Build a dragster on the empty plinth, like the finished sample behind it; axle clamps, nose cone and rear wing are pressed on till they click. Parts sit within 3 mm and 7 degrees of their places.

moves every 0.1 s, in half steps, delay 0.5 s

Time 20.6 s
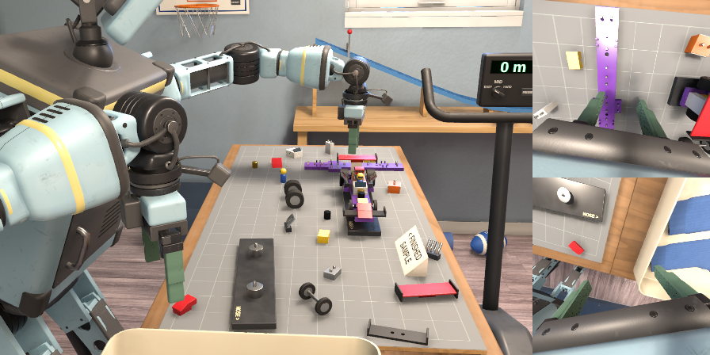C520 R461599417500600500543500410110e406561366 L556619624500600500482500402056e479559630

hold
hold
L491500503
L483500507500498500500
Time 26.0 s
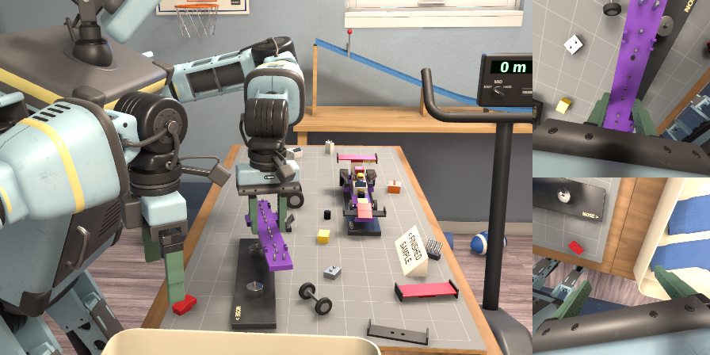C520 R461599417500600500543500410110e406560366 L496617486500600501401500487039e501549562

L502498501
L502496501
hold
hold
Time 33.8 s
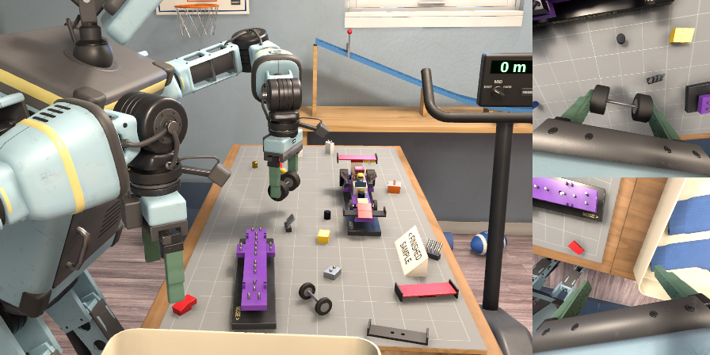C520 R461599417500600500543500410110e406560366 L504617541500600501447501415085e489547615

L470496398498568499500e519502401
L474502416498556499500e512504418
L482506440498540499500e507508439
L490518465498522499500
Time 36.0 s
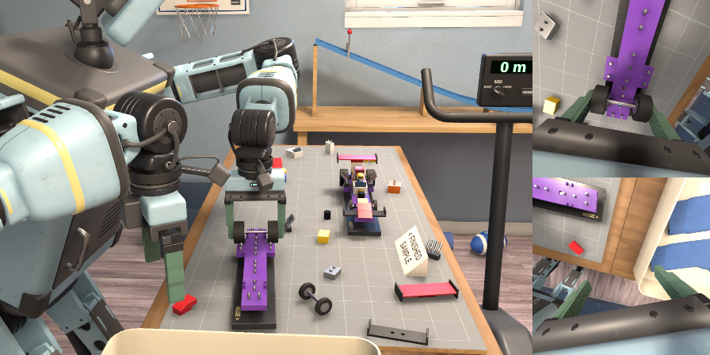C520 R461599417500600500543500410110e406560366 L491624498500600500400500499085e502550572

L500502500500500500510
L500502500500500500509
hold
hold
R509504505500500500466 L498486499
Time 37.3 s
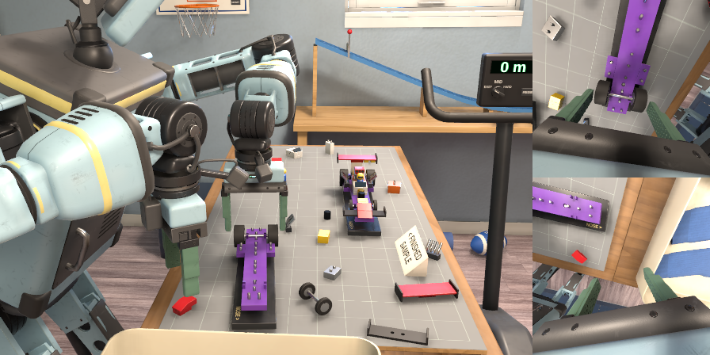C520 R469602421500600500543500410076e413560368 L491618498500600500400500499094e502548572

R597538558 L519490624500486500500
R594536555501498498500 L519490624502486501500e445508621
R588534553 L520492622502486501500e436512616
R571530542 L518492621502486501500e427520609
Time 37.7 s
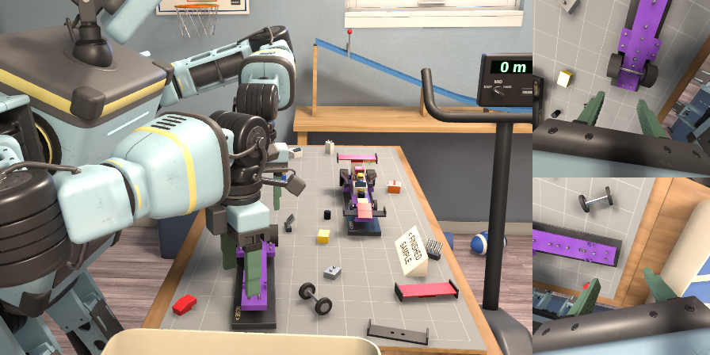C520 R489610434500600500544500410076e435561376 L493613512500600500400500493050e500544585

R546526527e533508540 L518492621500486500500e422526601
R523524514 L518492621502486501500
L520488620503486499500
L520492622502486501500
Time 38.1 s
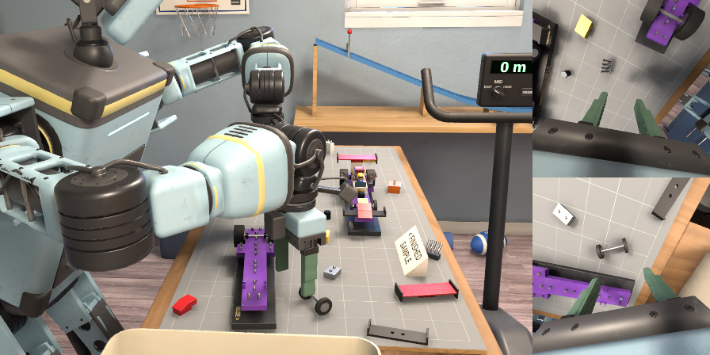C520 R511619447500600500544500410076e457565394 L498611542500600499402500481048e487547619

R501500498500500500500 L519490624500486500500
L519490624500486500500
L521490624503486499500
L522492622503486499500
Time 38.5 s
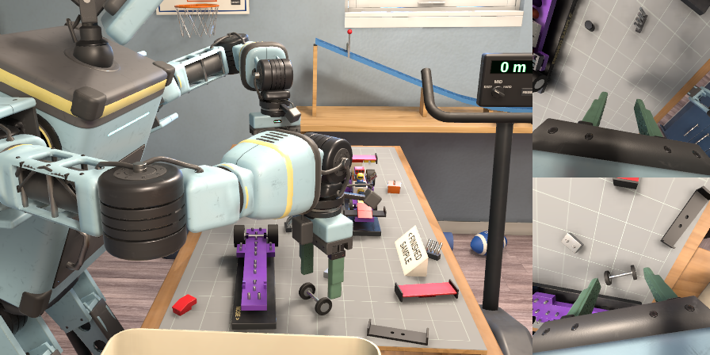C520 R518623451500600500544500410076e462567399 L502609566500600500404500472048e473552635

L522492622502486501500
L524490623502486501500
L524490623503486499500
L521490624503486499500
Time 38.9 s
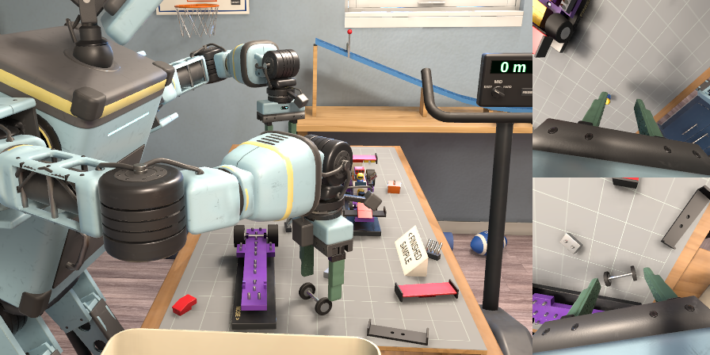C520 R518623451500600500544500410076e462567399 L505607592500600499408499462048e455561648

L521490624502486501500
L524490623500486500500
L523492619501486498500
L518492600503488499500
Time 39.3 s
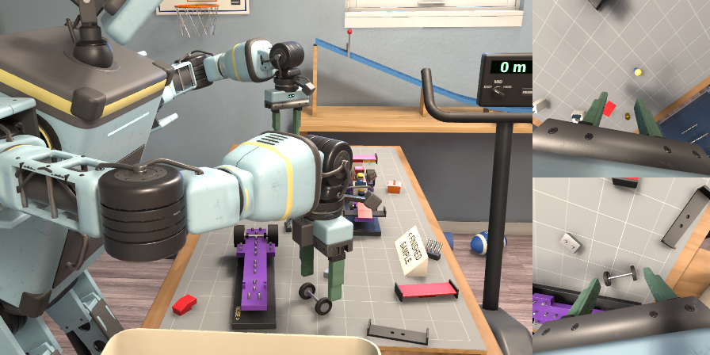C520 R518623451500600500544500410076e462567399 L510606619500600499412499453048e443567652

L514492574503490499500
L511494544
L508498520
hold
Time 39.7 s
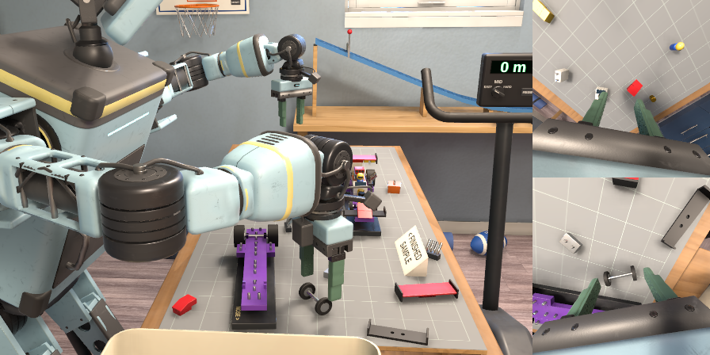C520 R518623451500600500544500410076e462567399 L513604646499600499417499444048e439568653

hold
hold
R491500501
R485500500499498502500
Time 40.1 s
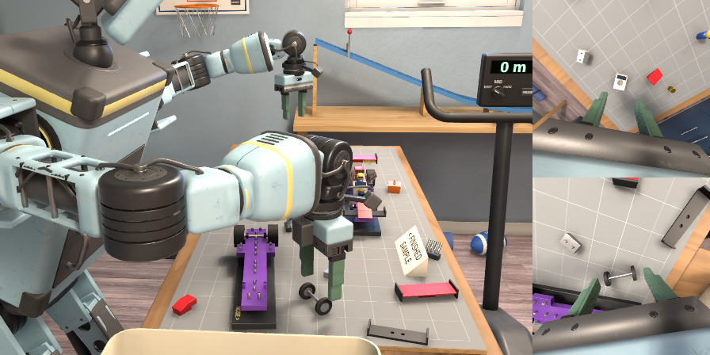C520 R518623451500600500544500410076e462567399 L516603660500600499421500439048e441567653

R490508499
R496518499
R500526500
R500528500
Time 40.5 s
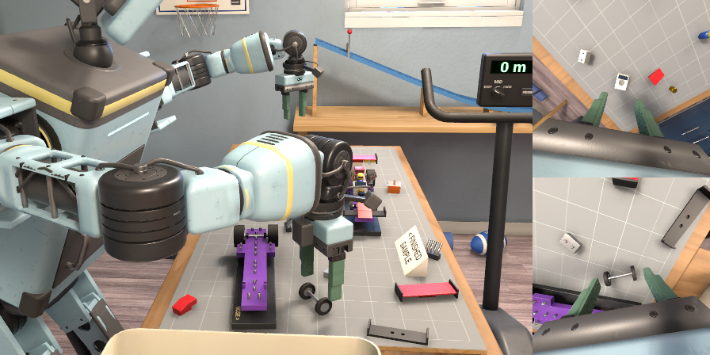C520 R518623451500600500544500410076e462567399 L516603660500600500421500439048e441567653

R500526500
R500520500
R500510500
R500506500
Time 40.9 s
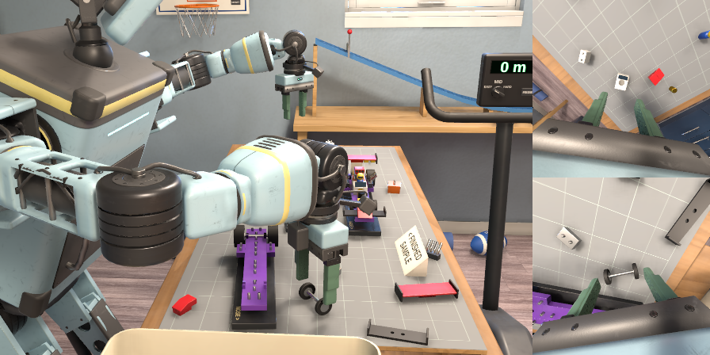C520 R516626451499600500545500411076e461569399 L516603660500600500421500439048e441567653

hold
R500500500
R500498500500500500460
R500498500500500500460
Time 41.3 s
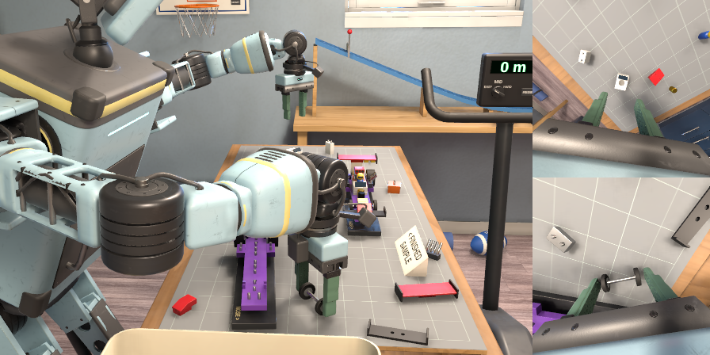C520 R516630451499600500545500411076e461571399 L516603660500600500421500439048e441567653

R500500500500500500460
R500500500500500500460
R500500500500500500490
R500500500500500500490
R500500500500500500490
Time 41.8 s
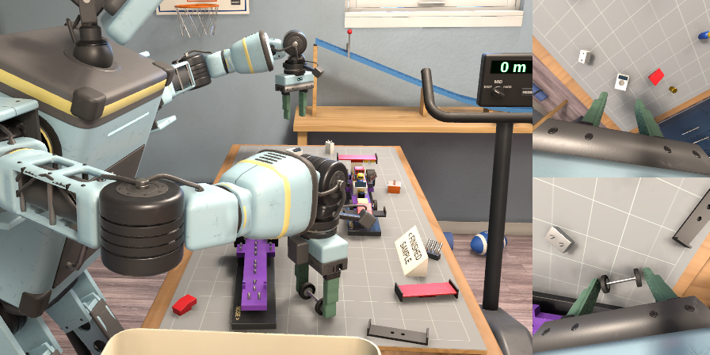C520 R516631451499600500545500411068e461571399 L516603660500600500421500439048e441567653

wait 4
R497482501500498500500
R496462501500494500500
R485454500500482500500
R473460498500466500500
R461458498500450500500e482474477
R453456497500438500500e480472477
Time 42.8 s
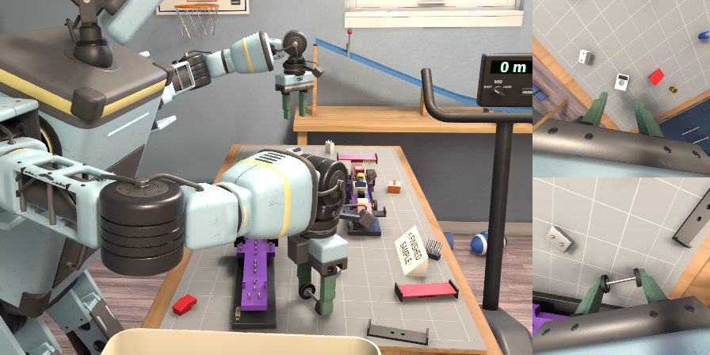C520 R516631451499600500545500411059e461571399 L516603660500600500421500439048e441567653

R448468498500434500500e478482476
R448482498499436502500
R446494497499434502500
R446498497502432501500
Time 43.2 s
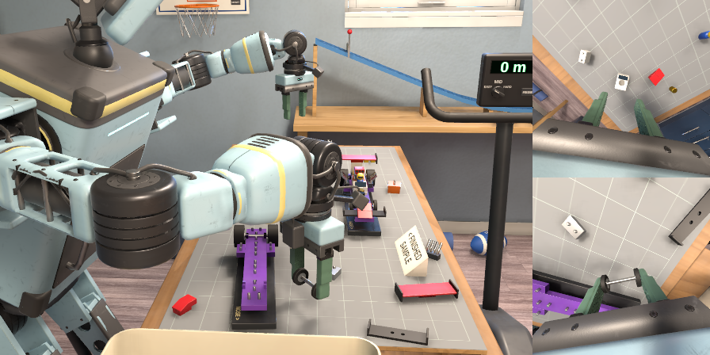C520 R513622451500600500557500418059e460568397 L516603660500600500421500439048e441567653

R453502497502440501500
R465506499500454500500
R479520500499472502500
R492528499499486502500
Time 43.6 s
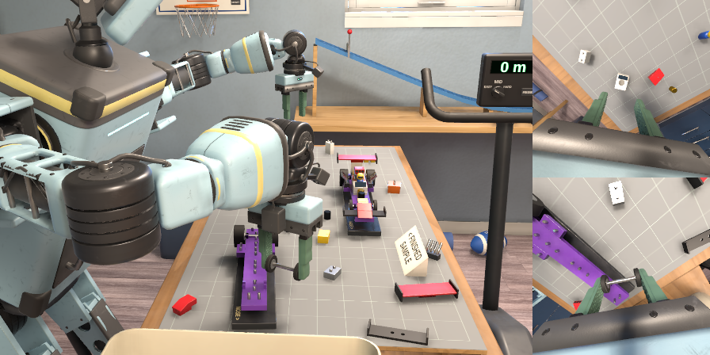C520 R501615451500600499591500458059e453564390 L516603660500600500421500439048e441567653

R496520499
R498506499
hold
hold
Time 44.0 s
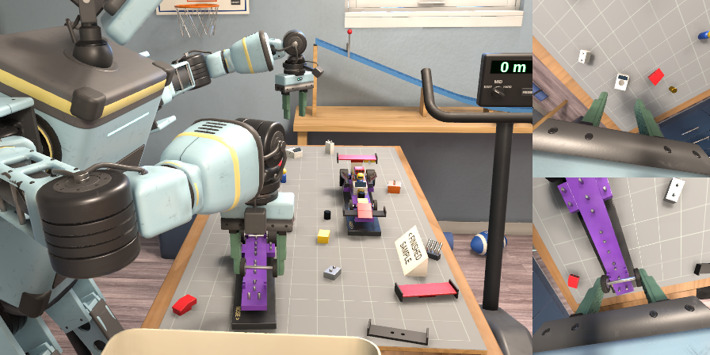C520 R492616450500600500600500495059e450565387 L516603660500600500421500439048e441567653

R502504501e500494500
R501510503
R499510502
R498510499
